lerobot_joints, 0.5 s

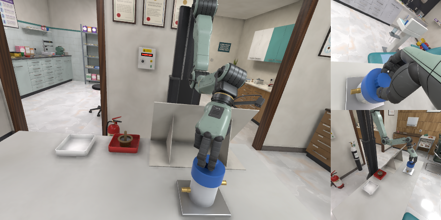R joints 0 19 90 -21 -78 35, 695 -58 162, 0 1 -100, 80 -60 0, 38, tips 20 27 148, 31 84 150, 7 84 150, -13 51 68. Torso joints 837. Base. Camera 1063 -243 445, -93 9 -35, 5 99 10
{"j1.pos": 0.3, "j2.pos": 18.9, "j3.pos": 89.6, "j4.pos": -20.9, "j5.pos": -78.0, "j6.pos": 35.2, "grip.pos": 33, "thumb_x.pos": 20.0, "thumb_y.pos": 27.1, "thumb_z.pos": 148.4, "index_x.pos": 31.5, "index_y.pos": 84.1, "index_z.pos": 149.9, "middle_x.pos": 7.3, "middle_y.pos": 83.9, "middle_z.pos": 149.6, "ring_x.pos": -13.3, "ring_y.pos": 50.8, "ring_z.pos": 67.9, "t1.pos": 836.8, "forward.pos": 0.0, "left.pos": 0.0, "turn_left.pos": 0.0}

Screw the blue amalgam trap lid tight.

{"j1.pos": -5.7, "j2.pos": 29.3, "j3.pos": 73.0, "j4.pos": -36.9, "j5.pos": -96.3, "j6.pos": 78.2, "grip.pos": 20, "thumb_x.pos": 22.8, "thumb_y.pos": 57.5, "thumb_z.pos": 139.7, "index_x.pos": 29.0, "index_y.pos": 66.6, "index_z.pos": 145.0, "middle_x.pos": 7.0, "middle_y.pos": 67.9, "middle_z.pos": 143.7, "ring_x.pos": -13.3, "ring_y.pos": 50.9, "ring_z.pos": 67.8, "t1.pos": 836.8, "forward.pos": 0.0, "left.pos": 0.0, "turn_left.pos": 0.0}
